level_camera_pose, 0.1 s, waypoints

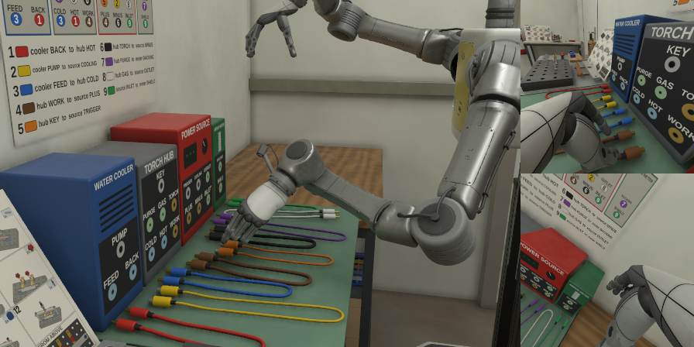R 33 55 1471, 0 100 0, -98 0 22, 104, tips 9 -10 133, 25 112 135, 7 113 135, -11 113 131. L -66 431 1044, -56 80 22, 33 -2 95, 12, tips 15 -30 135, 17 -70 135, 7 -48 81, -11 -44 72. Base. Camera 507, 0 27 96, 100 0 0
R508514618500600500402500522104t500500500i500500500m500500500r500500500 L483608511444580522533498595012t500500500i500500500m500500500r500500500 B500500500

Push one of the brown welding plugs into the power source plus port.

R508514618500600500403500522104 L478610513444580522533498594012i499499500 B500499500
